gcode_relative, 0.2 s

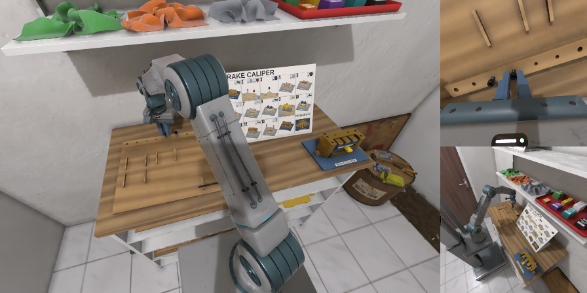R 604 209 63, 0 0 -100, 28 96 1, 12. Base. Head -15 49. Camera -1 130 611, 64 -17 -75, -26 -96 0

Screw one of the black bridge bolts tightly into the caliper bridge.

G91 G1 X0.0 Y-0.1 Z11.4 A0.0 B0.0 C0.0 S0.0
